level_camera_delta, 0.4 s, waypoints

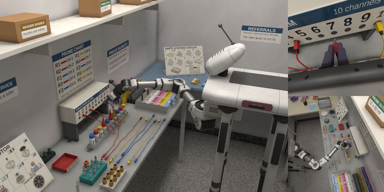R -268 894 1803, -67 68 28, 38 0 92, 11. Base. Camera 1934, 0 43 90, 100 0 0

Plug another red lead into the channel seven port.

R491512503500500500489 B500500500
